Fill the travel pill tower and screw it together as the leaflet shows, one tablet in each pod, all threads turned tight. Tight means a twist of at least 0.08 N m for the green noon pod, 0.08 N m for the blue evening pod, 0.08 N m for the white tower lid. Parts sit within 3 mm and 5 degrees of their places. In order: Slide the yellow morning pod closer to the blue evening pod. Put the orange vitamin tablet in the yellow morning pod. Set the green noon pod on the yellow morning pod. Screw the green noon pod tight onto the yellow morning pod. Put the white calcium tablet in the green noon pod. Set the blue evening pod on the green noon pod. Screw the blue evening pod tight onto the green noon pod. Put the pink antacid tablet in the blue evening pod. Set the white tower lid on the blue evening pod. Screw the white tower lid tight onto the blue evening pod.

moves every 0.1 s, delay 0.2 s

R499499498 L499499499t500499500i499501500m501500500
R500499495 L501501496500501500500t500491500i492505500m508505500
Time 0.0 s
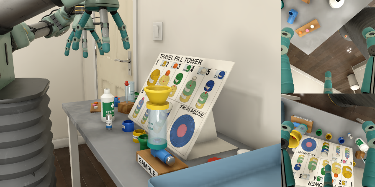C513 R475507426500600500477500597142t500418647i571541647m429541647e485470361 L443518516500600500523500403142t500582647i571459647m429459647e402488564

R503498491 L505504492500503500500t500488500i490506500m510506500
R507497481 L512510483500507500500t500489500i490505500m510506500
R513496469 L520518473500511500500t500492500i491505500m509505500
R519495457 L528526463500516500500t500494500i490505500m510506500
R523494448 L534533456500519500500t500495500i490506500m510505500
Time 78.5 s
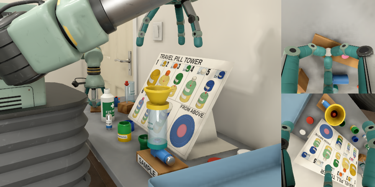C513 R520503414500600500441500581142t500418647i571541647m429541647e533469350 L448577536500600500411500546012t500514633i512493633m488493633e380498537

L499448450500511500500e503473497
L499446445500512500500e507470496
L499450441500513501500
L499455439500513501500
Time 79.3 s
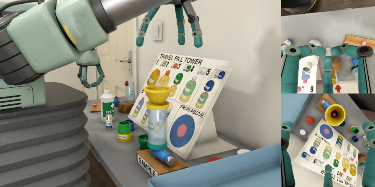C513 R520503414500600500441500581142t500418647i571541647m429541647e533469350 L448548500500600501427500568012t500514633i512493633m488493633e387481534

L530500436499517500500
L541504441499517500500
L547511445499517500500
L550518449500516500500
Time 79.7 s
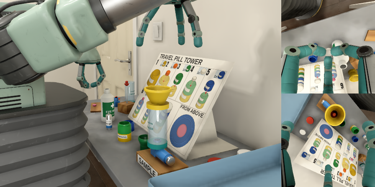C513 R520503414500600500441500581142t500418647i571541647m429541647e533469350 L457548479500600501442500581012t500514633i512493633m488493633e410477530

L550527451500516500500
L549532454500515499500
L545534458499514499500e558522466
L539531463499512499500
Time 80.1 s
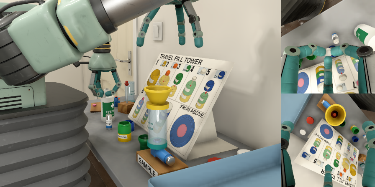C513 R520504414500600500441500581142t500418647i571541647m429541647e533469350 L472554465500600501456499590012t500514633i512493633m488493633e435481519

L529524472500509499500
L520516481500506499500
L510508490500504499500
L504503496
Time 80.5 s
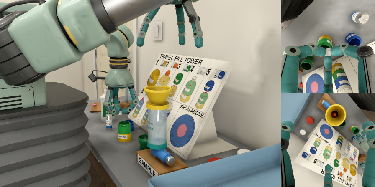C513 R520504414500600500441500581142t500418647i571541647m429541647e533469350 L485565452500600501468499595012t500514633i512493633m488493633e449487509

hold
hold
hold
hold
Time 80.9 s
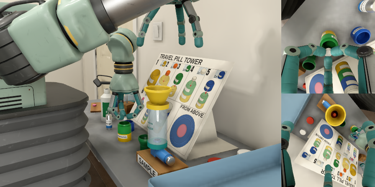C513 R520504414500600500441500581142t500418647i571541647m429541647e533469350 L487566451500600500470500595012t500514633i512493633m488493633e450488508

hold
hold
L498498501
hold
hold
L498499500
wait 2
L497504501
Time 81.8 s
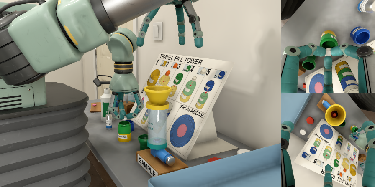C513 R520504414500600500441500581142t500418647i571541647m429541647e533469350 L487566451500600500470500595012t500514633i512493633m488493633e450488508

L497508502
L497511503
L498510502
L498507501
hold
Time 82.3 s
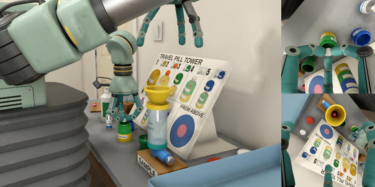C513 R520504414500600500441500581142t500418647i571541647m429541647e533469350 L486568452500600500470500595012t500514633i512493633m488493633e450490509

L499501500
Lt500498499i498500499m502502498
Lt500499500i499500500m501501500
Lt500501500i501500500m499500500
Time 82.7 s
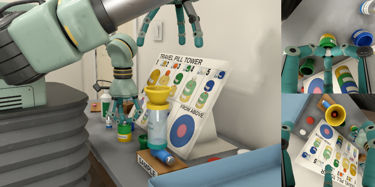C513 R520504414500600500441500581142t500418647i571541647m429541647e533469350 L486570452500600500470500595012t500514633i512493633m488493633e450491509

Lt500503500i502499500m498499500
Lt500504500i504498500m497498500
Lt500505500i505497500m496497500
Lt500507501i506497500m495497500
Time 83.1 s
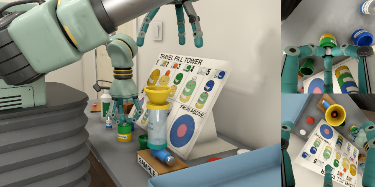C513 R520504414500600500441500581142t500418647i571541647m429541647e533469350 L486570452500600500470500595016t500517633i513492633m486492633e450491509

Lt500506500
Lt500503500m497498500
hold
L498498500t500502500i503498500m497498500
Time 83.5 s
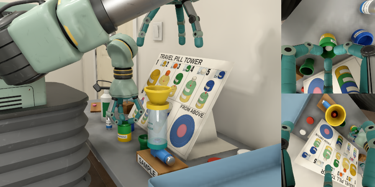C513 R520504414500600500441500581142t500418647i571541647m429541647e533469350 L486570452500600500470500595027t500523633i518490633m482490633e450491509

L498493500t500508500i508495500m492495500
L498486500
L499479500
L499476500
